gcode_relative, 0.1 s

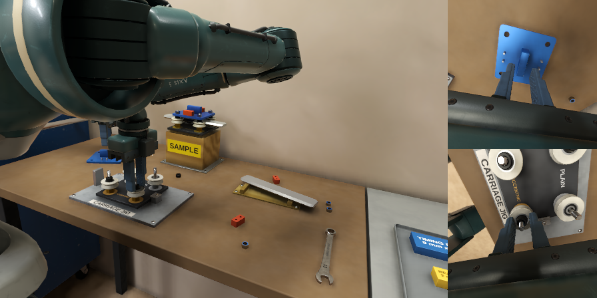R 271 -59 65, 0 0 -100, 100 -1 0, 23. L 477 239 62, 0 0 -100, 88 47 0, 26. Base. Camera -208 -482 365, 87 38 -32, 41 -91 6

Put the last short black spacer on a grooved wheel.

T1 G91 G1 X0.0 Y0.0 Z0.0 A0.0 B0.0 C0.0 S29.5
